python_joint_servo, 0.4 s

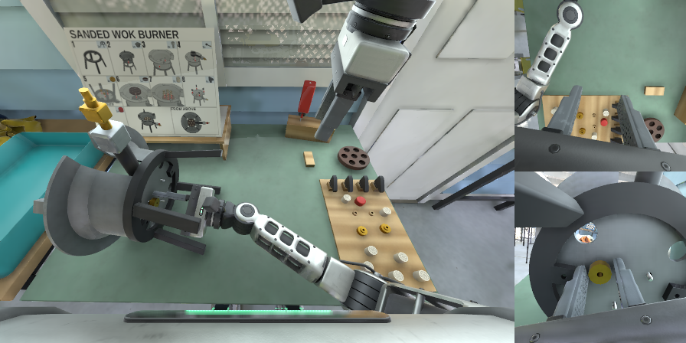R joints 12 1 -57 89 116 -28 -126, 301 233 137, 9 98 19, 90 -16 41, 32. L joints 133 -13 -108 75 135 -86 154, 351 -108 326, 3 14 -99, 98 -22 0, 44. Torso joints 419. Base. Head 0 52. Camera 115 0 497, 62 0 -79, 0 -100 0
right.servo_j([0.206, 0.017, -0.990, 1.548, 2.021, -0.493, -2.204])
right.gripper.move(0.032)
left.servo_j([2.315, -0.227, -1.886, 1.316, 2.353, -1.505, 2.689])
left.gripper.move(0.044)
torso.move(0.419)
base.move(0.000, 0.000, 0.000)
head.move(0.000, 0.908)

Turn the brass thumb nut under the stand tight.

right.servo_j([0.212, 0.021, -0.997, 1.547, 2.038, -0.490, -2.726])
right.gripper.move(0.000)
head.move(0.002, 0.906)
